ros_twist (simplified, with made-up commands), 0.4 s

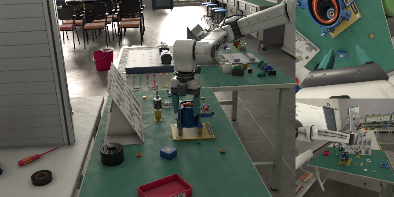R 777 -19 882, -1 0 -100, -90 43 1, 65. Base. Camera 916 1110 1369, 0 -93 -36, -100 2 -5

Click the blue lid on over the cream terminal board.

twist: {linear: {x: 0.130, y: 0.127, z: -0.149}, angular: {x: 0.00, y: -0.01, z: -0.56}}
gripper: {position: 0.065}
cmd_vel: {linear: {x: 0.000, y: 0.000}, angular: {z: 0.000}}
